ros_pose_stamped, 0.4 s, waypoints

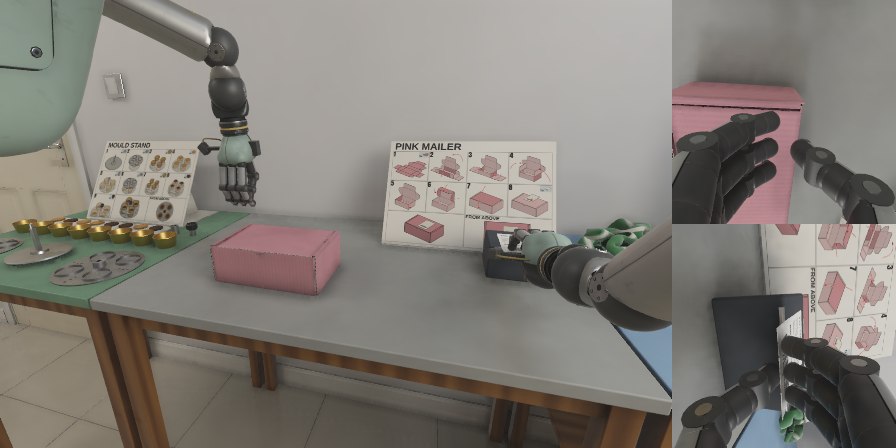R 680 -433 860, 96 14 -25, 25 4 97, 0, tips 0 -10 145, 23 7 147, 0 7 146, -23 6 147. L 626 169 941, 11 0 -99, 99 6 11, 9, tips 0 14 145, 23 -12 146, 0 -12 146, -23 -12 147. Base. Camera -15 -313 1121, 88 35 -31, 36 -93 -2
right_pose: {position: {x: 0.6802, y: -0.4335, z: 0.8600}, orientation: {x: 0.515, y: 0.601, z: 0.462, w: 0.400}}
right_gripper: {position: 0.0000}
right_thumb: {thumb_x: 0.0000, thumb_y: -0.0103, thumb_z: 0.1452}
right_index: {index_x: 0.0230, index_y: 0.0066, index_z: 0.1466}
right_middle: {middle_x: 0.0000, middle_y: 0.0070, middle_z: 0.1461}
right_ring: {ring_x: -0.0230, ring_y: 0.0060, ring_z: 0.1469}
left_pose: {position: {x: 0.6256, y: 0.1685, z: 0.9414}, orientation: {x: 0.683, y: 0.728, z: 0.039, w: 0.038}}
left_gripper: {position: 0.0090}
left_thumb: {thumb_x: 0.0000, thumb_y: 0.0145, thumb_z: 0.1448}
left_index: {index_x: 0.0230, index_y: -0.0124, index_z: 0.1463}
left_middle: {middle_x: 0.0000, middle_y: -0.0123, middle_z: 0.1462}
left_ring: {ring_x: -0.0230, ring_y: -0.0124, ring_z: 0.1466}
base: {forward: 0.0000, left: 0.0000, turn_left: 0.000}

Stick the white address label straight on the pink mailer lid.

right_pose: {position: {x: 0.6804, y: -0.4337, z: 0.8613}, orientation: {x: 0.518, y: 0.599, z: 0.460, w: 0.402}}
right_thumb: {thumb_x: 0.0000, thumb_y: -0.0031, thumb_z: 0.1416}
right_index: {index_x: 0.0230, index_y: 0.0025, index_z: 0.1445}
right_middle: {middle_x: 0.0000, middle_y: 0.0054, middle_z: 0.1453}
right_ring: {ring_x: -0.0230, ring_y: 0.0016, ring_z: 0.1446}
left_pose: {position: {x: 0.6261, y: 0.1681, z: 0.9411}, orientation: {x: 0.683, y: 0.728, z: 0.039, w: 0.038}}
left_gripper: {position: 0.0097}
left_thumb: {thumb_x: 0.0000, thumb_y: 0.0146, thumb_z: 0.1448}
left_index: {index_x: 0.0230, index_y: -0.0128, index_z: 0.1466}
left_middle: {middle_x: 0.0000, middle_y: -0.0132, middle_z: 0.1465}
left_ring: {ring_x: -0.0230, ring_y: -0.0125, ring_z: 0.1469}
base: {forward: -0.0003, left: 0.0004, turn_left: 0.000}
